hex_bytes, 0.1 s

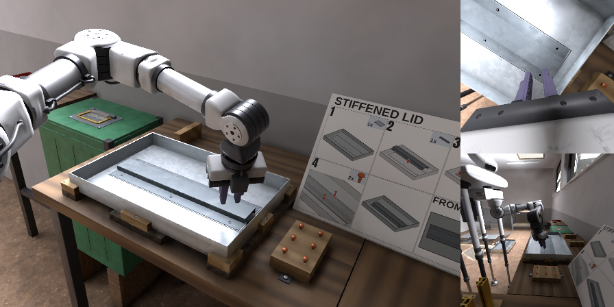R 22 453 648, -7 94 34, 98 -1 22, 21. Base. Camera 540, 2 47 88, 100 -5 0

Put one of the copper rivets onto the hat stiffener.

77E8667CE7B37FF8D6CFC800800800
